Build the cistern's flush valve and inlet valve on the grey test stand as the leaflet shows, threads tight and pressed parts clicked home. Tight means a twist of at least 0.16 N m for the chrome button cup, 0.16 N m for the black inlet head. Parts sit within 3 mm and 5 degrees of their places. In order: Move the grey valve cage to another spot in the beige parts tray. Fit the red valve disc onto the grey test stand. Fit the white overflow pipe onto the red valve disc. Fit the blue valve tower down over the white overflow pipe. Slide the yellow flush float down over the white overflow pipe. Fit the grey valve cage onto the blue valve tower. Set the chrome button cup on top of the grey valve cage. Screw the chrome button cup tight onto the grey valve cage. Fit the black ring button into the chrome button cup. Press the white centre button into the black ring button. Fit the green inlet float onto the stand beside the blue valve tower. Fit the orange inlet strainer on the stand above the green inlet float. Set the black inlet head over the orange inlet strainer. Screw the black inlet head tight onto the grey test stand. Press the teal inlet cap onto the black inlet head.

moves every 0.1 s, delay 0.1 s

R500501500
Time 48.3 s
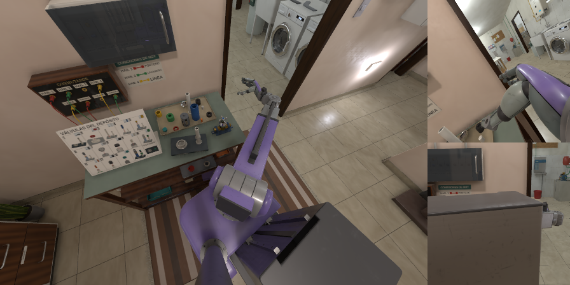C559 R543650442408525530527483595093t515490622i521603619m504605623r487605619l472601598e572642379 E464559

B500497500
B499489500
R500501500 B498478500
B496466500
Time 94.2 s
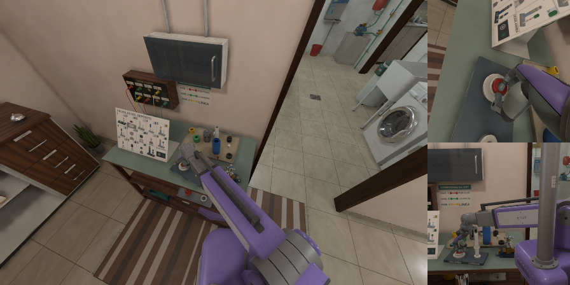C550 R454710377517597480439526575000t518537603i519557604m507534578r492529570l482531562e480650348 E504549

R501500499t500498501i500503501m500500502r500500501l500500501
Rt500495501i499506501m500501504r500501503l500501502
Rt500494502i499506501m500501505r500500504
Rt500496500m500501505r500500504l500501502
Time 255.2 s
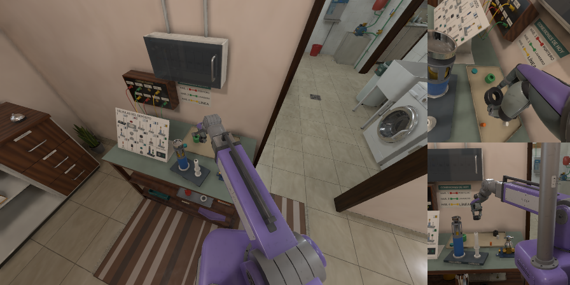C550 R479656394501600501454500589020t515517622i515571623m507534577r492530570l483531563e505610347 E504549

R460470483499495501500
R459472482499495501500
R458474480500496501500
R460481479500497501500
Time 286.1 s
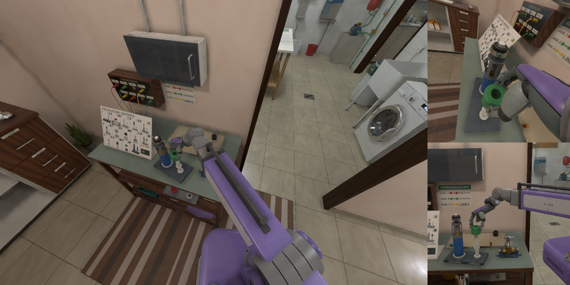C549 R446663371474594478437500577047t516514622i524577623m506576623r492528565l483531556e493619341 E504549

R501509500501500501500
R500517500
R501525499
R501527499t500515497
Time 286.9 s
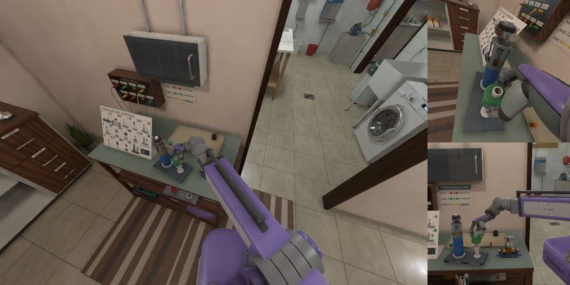C549 R446679371473594479437499577047t516514622i524577623m506576623r492528565l483531556e493633341 E504549

R501513500
R501505500
hold
hold
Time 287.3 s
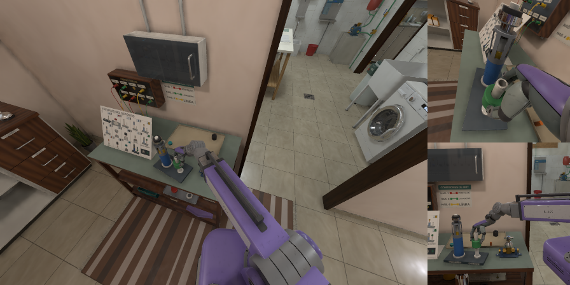C549 R446684371473594479437499577047t516514622i524577623m506576623r492528565l483531556e493636341 E504549

Rt500508499i499496500m500495499r500500499
Rt501500500i500499500m500499500r500500499l499500500
Rt500499500i500501500m500501500r499500500l500500499
Rr499500500l501500500
Rt500499500i500501500m500501500r501500500l501500500
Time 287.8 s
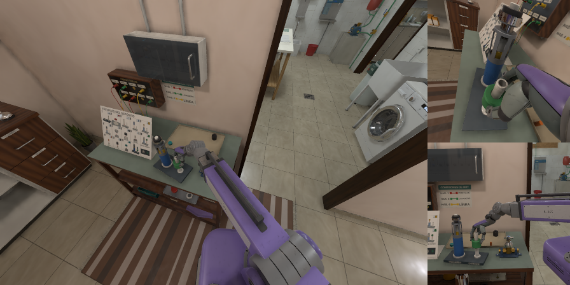C549 R446683371473594479437499577051t516512622i524578623m506577623r492528565l483531556e493636341 E504549

Ri500501500m500501500r501500500
Rt500495500i500505500m500505500r500500501l500500501
Rt499493499i500508500m500510499r499501506l500500506
Rt499496499l499500510
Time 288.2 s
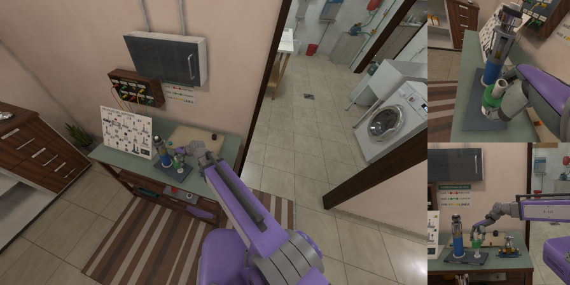C549 R446683371473594479437499577060t516508622i524583623m506583623r492528567l483531558e493636341 E504549

Rt499500500m500505500l499500506
Rm500501500r500501503l500501508
Rr500501503l500501506
Rt500501500r500501503l500501506
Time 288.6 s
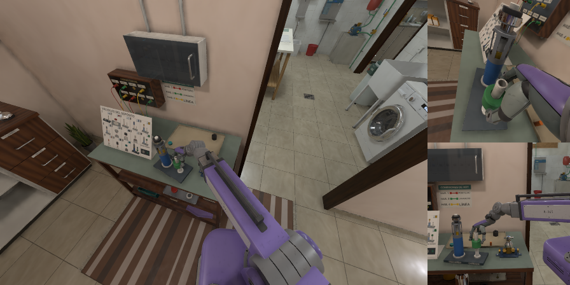C549 R446683371473594479437499577065t515507622i524586623m506587623r492530574l482531567e493635341 E504549

Rr499501503l500501502
Rr499501503l500501502
hold
Rr500500501
R501498499l501500501
R501487499
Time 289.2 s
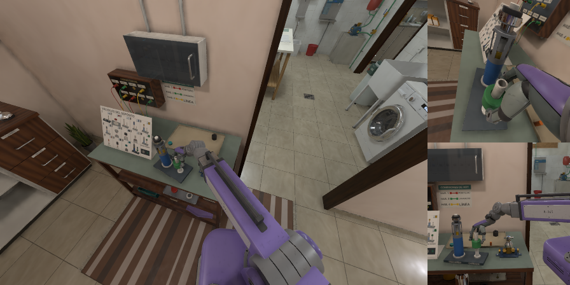C549 R446683371473594479437499577064t515508622i524586623m506587623r491531578l481532570e493635341 E504549

R501473500t500502500i499498500m500498500
R501460502t500505500i499494500m500495500
R503455506500501499500t500509500i500491500m500492500
R509469523502503498500t500511500i500489500m500490500
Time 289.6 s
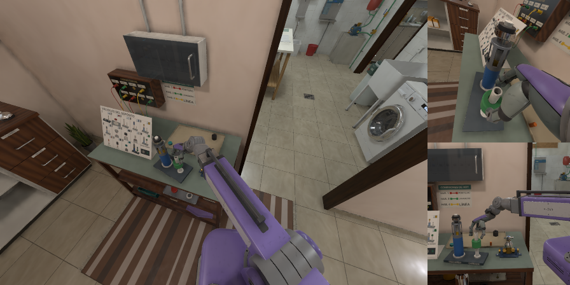C549 R446671371473594479437499578057t515511622i523583623m506584623r491531578l482532570e493623341 E504549

R516489539505505497500i500489500m500489500
R519505542510506499500t500505500i500495500m500495500
R520510534515507501500t500504500i500496500m500495500
R523514528518508502500t500505500m500496500
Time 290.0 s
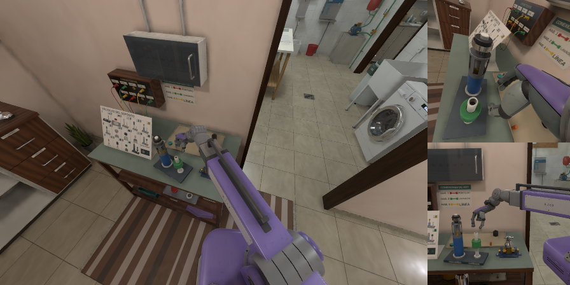C549 R452667386474596490442493581037t515521622i524572623m506573623r491531578l482532570e497623348 E504549

R526517525518510500500t500499500i500496500m500496500r500500499
R531523525512512495500t500504498i500495499m500494499r500499497l501500498
R535527524505513490500t500501500i500499500m500499500r500500499l500501500
R535529520498511487500t500502500i500502500m500501500
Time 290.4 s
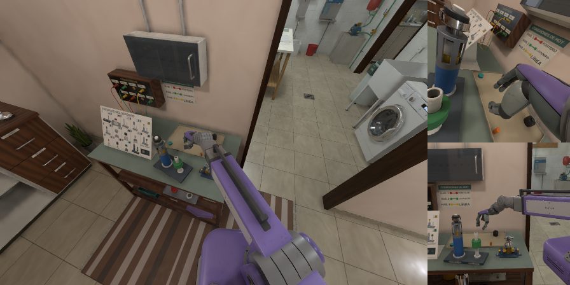C549 R462674398477597512454478586028t515524621i524567623m506567622r491531577l482532569e502632348 E504549

R532531515492509486500r500500501
R527534511490507488500l501500501
R523537508490506490500
R514534504494503493500
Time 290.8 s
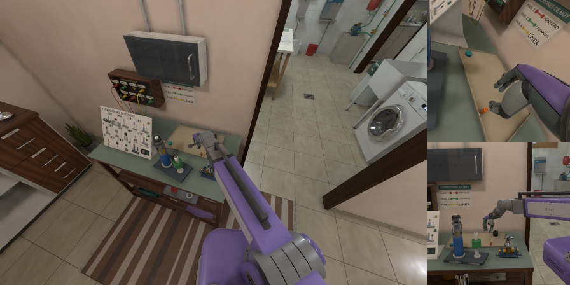C549 R475687404495600504462495592030t515525622i524570623m506569623r491531578l482532570e502638356 E504549

R507526501497501496500
R502515499
hold
hold
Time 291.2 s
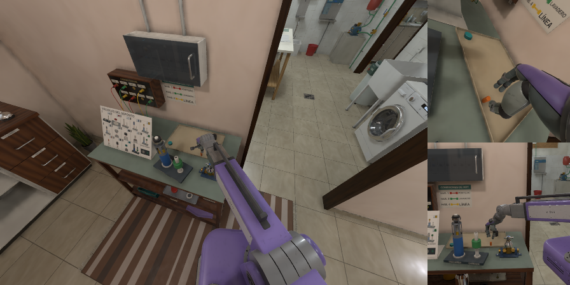C549 R477696404500600499463501593030t515525622i524570623m506569623r491531578l482532570e501642358 E504549

hold
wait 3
R501512499501501500500
R501524500
R501527500
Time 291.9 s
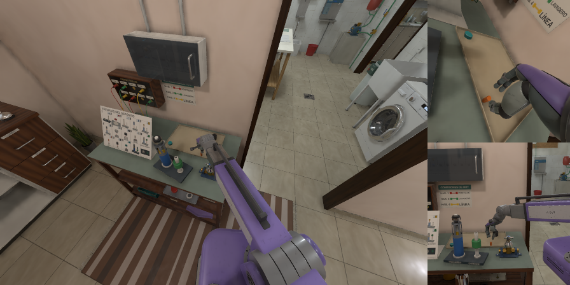C549 R477699404500600500464500593030t515525622i524570623m506569623r491531578l482532570e501646357 E504549

R502522500
R502512499
R501505499
hold
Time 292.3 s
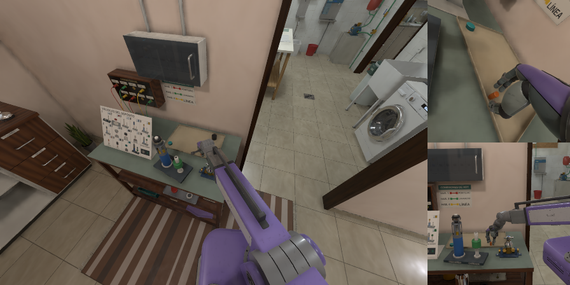C549 R478706404500600500464500593030t515525622i524570623m506569623r491531578l482532570e501651357 E504549

Rt500502500i500499500m500499500
Rt500505500i500496500m500495500
Rt500505500
Rt500505500i500496500m500495500
Rt500504500i500496500m500495500
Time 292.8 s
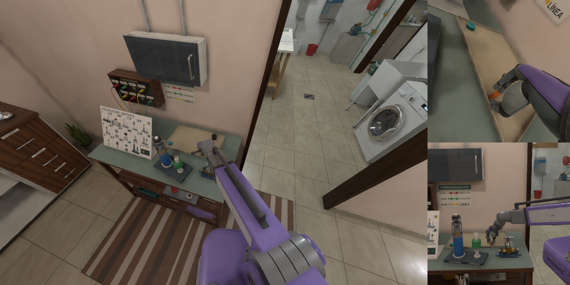C549 R478706404500600500464500593021t515530622i524566623m506565623r491531578l482532570e501651357 E504549

Rt500504500i500496500m500495500
Rt499504500i500495499m500495500
Rt499504500i500495499m500495500
Rt500504500m500495500
